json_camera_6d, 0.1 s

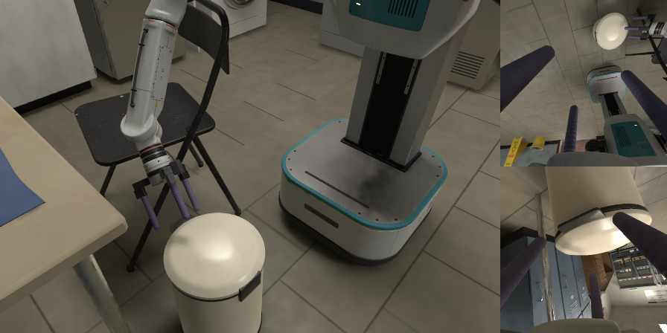R -181 127 908, 40 92 2, 52 -24 82, 116. L 57 -180 313, 0 75 66, -72 -45 52, 116. Camera 1089, 0 -75 -66
{"right": {"position": [-0.181, 0.127, 0.908], "rotation": [-0.758, 0.315, 0.572, 0.519, -0.240, 0.820], "gripper": 0.116}, "left": {"position": [0.057, -0.180, 0.313], "rotation": [-0.690, 0.477, -0.544, -0.724, -0.452, 0.521], "gripper": 0.116}}

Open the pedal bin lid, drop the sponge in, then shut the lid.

{"right": {"position": [-0.193, 0.087, 0.888], "rotation": [-0.758, 0.314, 0.572, 0.519, -0.242, 0.820], "gripper": 0.116}, "left": {"position": [0.057, -0.180, 0.313], "rotation": [-0.690, 0.476, -0.545, -0.724, -0.453, 0.521], "gripper": 0.116}}
